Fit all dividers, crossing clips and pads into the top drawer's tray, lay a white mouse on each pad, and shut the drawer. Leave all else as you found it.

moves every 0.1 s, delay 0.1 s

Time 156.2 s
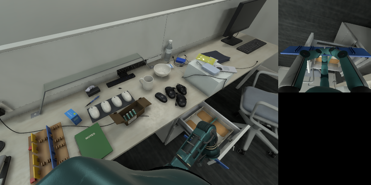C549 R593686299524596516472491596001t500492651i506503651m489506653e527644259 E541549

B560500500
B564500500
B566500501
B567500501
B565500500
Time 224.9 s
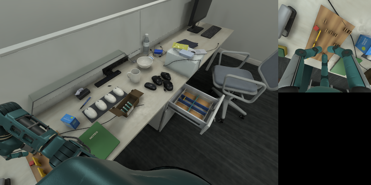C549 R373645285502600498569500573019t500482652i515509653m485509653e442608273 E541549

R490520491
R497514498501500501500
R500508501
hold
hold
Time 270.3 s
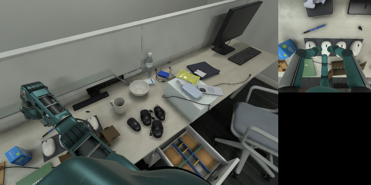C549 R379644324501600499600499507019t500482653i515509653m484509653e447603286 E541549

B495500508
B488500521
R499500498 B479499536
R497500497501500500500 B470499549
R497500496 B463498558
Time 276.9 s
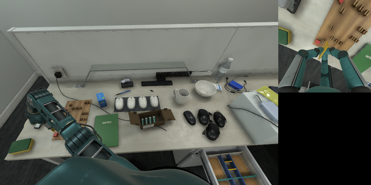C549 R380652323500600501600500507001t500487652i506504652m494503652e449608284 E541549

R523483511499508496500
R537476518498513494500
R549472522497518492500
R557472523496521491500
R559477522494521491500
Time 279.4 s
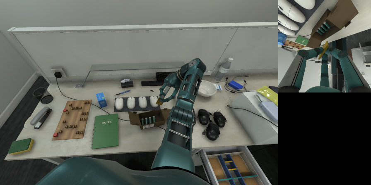C549 R539634351450578463540482410001t500488652i506504652m494503652e546609300 E541549

R557498464519509503500
R554498459519509501500
R550498454519508498500
R546499450518508495500
R542502446517509493500
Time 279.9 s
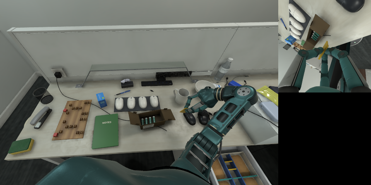C549 R566633333445583498525515404001t500488652i506504652m494503652e557619280 E541549

R538504444516509491500
R535507443513509488500
R533511443510509485500
R530519446507508483500
R528527449503507482500
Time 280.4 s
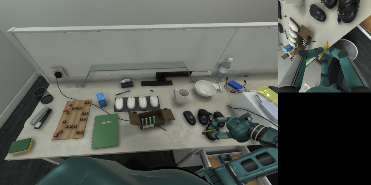C549 R587636304465588531514538408001t500488652i506504652m494503652e558630255 E541549

R525538457498505482500
R521548466494501482500
R514556477490495484500
R507561485487491486500
R499562492485486488500
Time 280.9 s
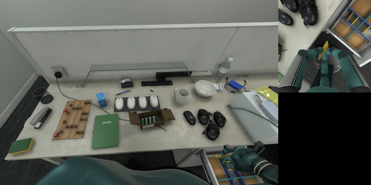C549 R601659282497596529522529407001t500488652i506504652m494503652e548639244 E541549

R494558495485484490500
R492545497488485493500
R493530498492489495500
R496515499496494498500
R498505500
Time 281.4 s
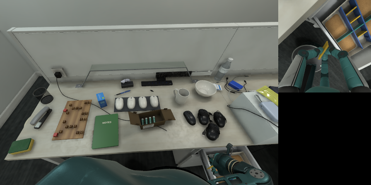C549 R599686279508599507547503412001t500488652i506504652m494503652e539643246 E541549

hold
hold
B501500499
B505500492
B512500480
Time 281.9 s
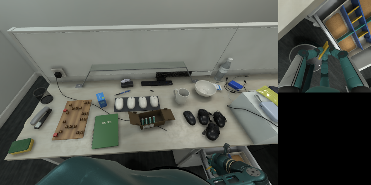C549 R598687279508599506549502413001t500488652i506504652m494503652e539643246 E541549

B521499468
R502501500 B530499459
B537499453
B541499445
B543499438
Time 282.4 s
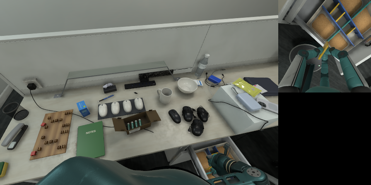C549 R598687278508599507549502413001t500488652i506504652m494503652e539643246 E541549

B544499434
B542499435
B539499438
B534499446
B528500456
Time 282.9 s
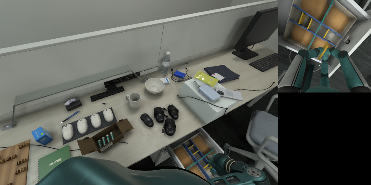C549 R598687278508599506549502413001t500488652i506504652m494503652e539643246 E541549

B520501470
B511501482
R499499500
hold
R499499500
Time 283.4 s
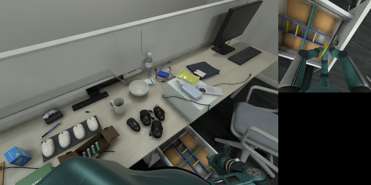C549 R598687278508599506549502413001t500488652i506504652m494503652e538643246 E541549

hold
hold
hold
hold
R500508500499498501500 B500500500
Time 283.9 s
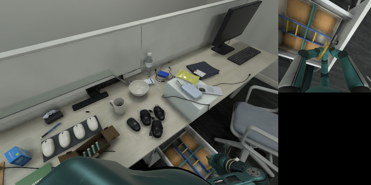C549 R598687279508599506549502413001t500488652i506504652m494503652e539643246 E541549

R500519502498497503500
R499530503498495505500
R499535503497494506500
R498533501498494504500
R498527501499496502500
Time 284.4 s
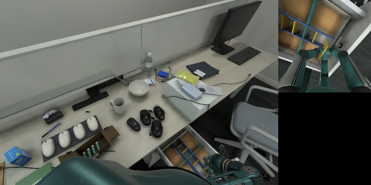C549 R598699279501600503554502416001t500488652i506504652m494503652e543641248 E541549

R499519500
R500512500
hold
R500502500
R500500500
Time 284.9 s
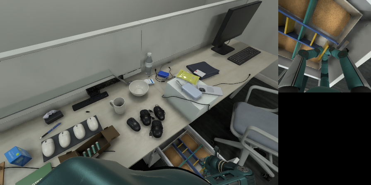C549 R597708280499600502557502418001t500488652i506504652m494503652e545640249 E541549

hold
hold
R500500500501500499500
R500501500502499499500
R500503500
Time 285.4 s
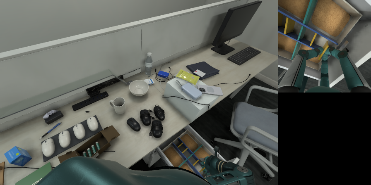C549 R597708280500600503558503418001t500488652i506504652m494503652e544640248 E541549

R500505500
R500506500
R500506500
R500506500
R500506500
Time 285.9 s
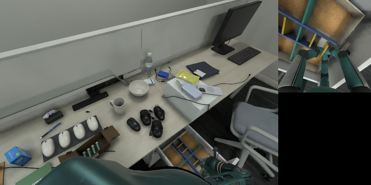C549 R597711280500600504558503419001t500488652i506504652m494503652e545640248 E541549

R500507500
R500506500
R500504500
hold
hold
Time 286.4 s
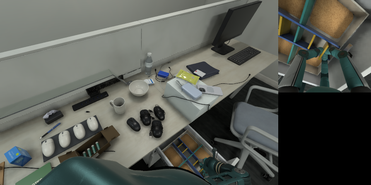C549 R597714280500600504558503419001t500488652i506504652m494503652e546639248 E541549

hold
R500502500
R500505500
R500508500
R500509500
R500508500
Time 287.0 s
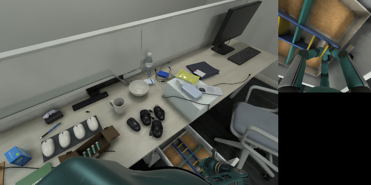C549 R597717280500600504558503419001t500488652i506504652m494503652e547639249 E541549

R500506500
hold
Rt500508496i491495494m510494494
Rt500503499i497498498m503498498
Rt500499500i501500500m499500500
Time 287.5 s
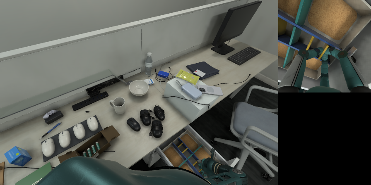C549 R597719280500600504558503419001t500488652i506504652m494503652e547638249 E541549

Rt500499500m499501500
Rt500499500i501501500m498501500
Rt500498500i502501500m498501500
Rt500495499i507504500m494503500
Rt500494499i508505500m492504500
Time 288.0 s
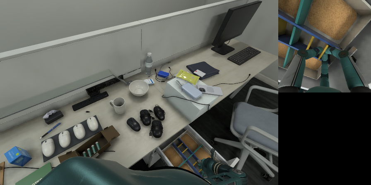C549 R597719280500600504558503419006t500485653i508505652m492505652e547638249 E541549

Rt500496499
Rt500500501
R500500500t500502500i503502501m496502501
R500496500t500502500m496502501
R500491500t500501500i503502502m496503502
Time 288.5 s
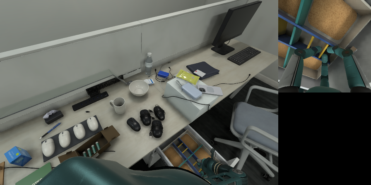C549 R597719280500600504558503419018t500481653i514508651m486508651e548638249 E541549

R500485500m498501501
R500481500i500500501
R500483500i499500500m501499500
R499488500
R500493500
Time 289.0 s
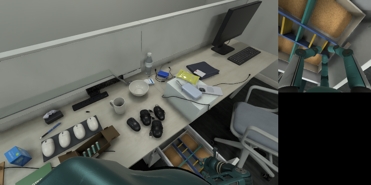C549 R597711280500600504558503419022t500482653i517510653m483510653e545640248 E541549

hold
hold
hold
R500493501
R500484501500501499500t500498500i501501500m498501500
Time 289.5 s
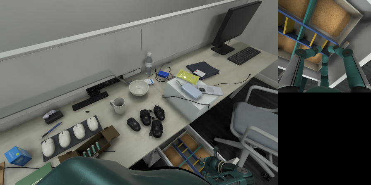C549 R597709280500600504558503419021t500482653i517510653m484509653e544640248 E541549

R500473500501501498500t500492500i506504500m493504500
R499467500501502498500t500491500i508505500m492505500
R499470499501502498500t500493500
R499478500501502498500
R500489500
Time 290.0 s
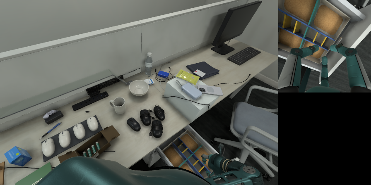C549 R597694280504600506556503417038t500473653i524514653m476514653e541642247 E541549

R500497500
hold
hold
B497500500
B490500500
B479500500
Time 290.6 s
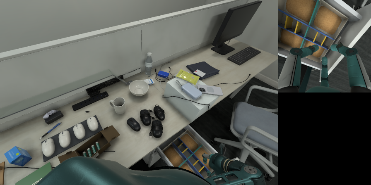C549 R597693279504600506555502417040t500472653i525514653m476514653e540642247 E541549

B468500500
B457500500
B449500500
B442500500
B437500500
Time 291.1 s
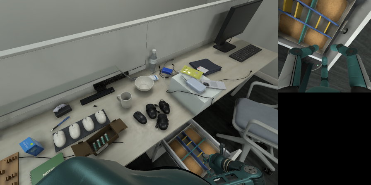C549 R597693280504600506555502417040t500472653i525514653m476514653e540642247 E541549

B434500500
B434500499
B434500499
B436500500
B442500500
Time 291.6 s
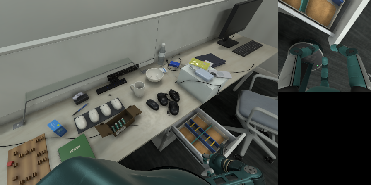C549 R597693280504600506555502417040t500472653i525514653m476514653e541642247 E541549

B449500500
B457500500
B466500500
B476500500
B488500500
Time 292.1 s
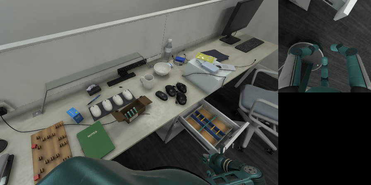C549 R597693280504600506555503417040t500472653i525514653m476514653e540642247 E541549

hold
hold
R490496508500501502500 B500500500
R475490515501502503500
R460483522501503504500
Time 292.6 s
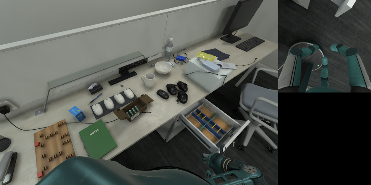C549 R595692280503600506555503416040t500472653i525514653m476514653e539642247 E541549

R450478527501504506500
R445475528502503507500
R444473526503502507500
R444470523503501506500
R444468521504499506500
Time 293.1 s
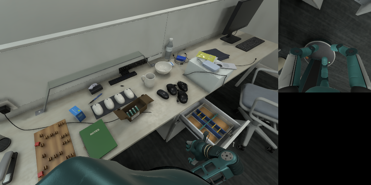C549 R569680294494599509549510414040t500472653i525514653m476514653e525647247 E541549

R444467519505497506500
R445466518505495506500
R445465517505493505500
R444466515506490505500
R443467513506487505500
